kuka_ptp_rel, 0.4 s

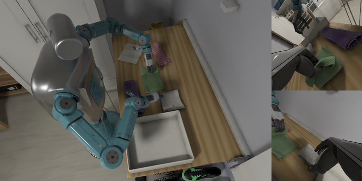R joints 65 46 -77 123 32 -56 69, 470 -68 932, 7 31 -95, 93 32 17, 51, tips 15 14 124, 21 79 125, 4 80 125. L joints 51 56 -57 100 91 -58 -50, 460 221 865, 5 -1 -100, -20 98 -2, 7, tips 16 -38 123, 21 -60 125, 4 -61 124. Torso joints 309. Base. Camera 458 -627 1915, -8 54 -84, 99 -1 -11

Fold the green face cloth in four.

R: PTP_REL {A1 0.04, A2 0.01, A3 0.02, A4 0.05, A5 0.04, A6 -0.05, A7 0.01}
R: GRIP(50.2)
L: PTP_REL {A1 4.78, A2 -4.30, A3 -4.73, A4 0.76, A5 -7.64, A6 -2.92, A7 9.09}
L: GRIP(0.0)
